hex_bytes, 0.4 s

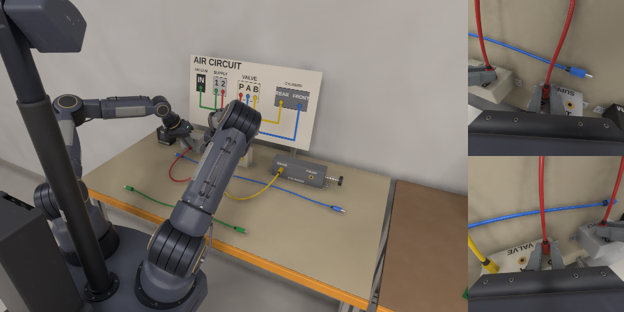R -69 677 1105, -7 88 47, -84 -31 44, 14. L -189 677 1168, 42 88 19, -84 31 44, 14. Base. Camera 728, 0 53 85, 100 1 0

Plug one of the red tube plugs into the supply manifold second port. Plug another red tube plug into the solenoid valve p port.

7C2801814800800800FEF7B4801816800800800FEF800800800
